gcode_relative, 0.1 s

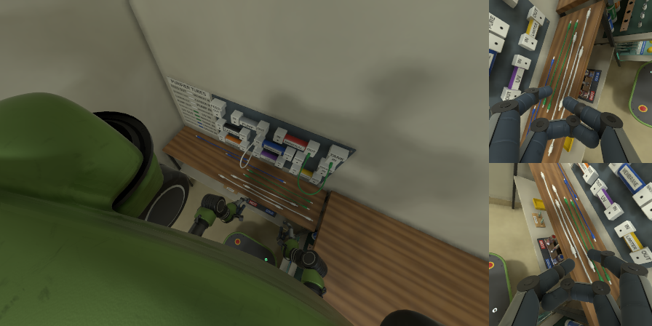R 288 -77 899, 66 51 -55, 74 -30 61, 0, tips 0 -2 142, 12 33 147, -12 -21 98. L 279 144 947, 66 -32 -68, -75 -20 -63, 0, tips 0 -2 139, 12 -35 147, -12 21 98. Base. Camera 86 33 1795, 43 24 -87, 49 -87 0

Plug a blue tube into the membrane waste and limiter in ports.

G4 P0
